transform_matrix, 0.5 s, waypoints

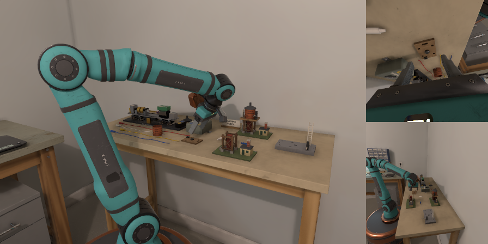R 408 9 65, -6 54 -84, -99 -12 0, 70. Camera -340 -675 396, 67 69 -28, 71 -70 -3
matrix: 0.102 -0.993 -0.063 0.408 -0.834 -0.120 0.538 0.009 -0.542 -0.002 -0.840 0.065; gripper: 0.070

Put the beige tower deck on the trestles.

matrix: 0.107 -0.992 -0.067 0.403 -0.833 -0.126 0.538 0.035 -0.543 -0.002 -0.840 0.016
